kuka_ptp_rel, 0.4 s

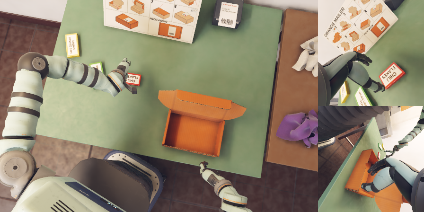R joints 81 91 -124 124 22 5 2, 347 -289 921, 45 0 -89, 1 100 0, 34, tips 13 16 104, 18 62 106, 4 63 105. L joints 82 48 -112 97 57 -68 137, 516 209 874, 0 0 -100, -93 -36 0, 70, tips 12 2 104, 18 -80 105, 3 -80 105. Torso joints 327. Base. Camera 265 -107 2160, 15 9 -98, 51 -86 0

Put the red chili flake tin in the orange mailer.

R: PTP_REL {A1 0.04, A2 -0.08, A3 -0.05, A4 -0.13, A5 -0.01, A6 0.10, A7 0.02}
R: GRIP(33.6)
L: PTP_REL {A1 -3.24, A2 -4.46, A3 0.56, A4 -5.90, A5 -1.35, A6 1.00, A7 0.21}
L: GRIP(70.2)
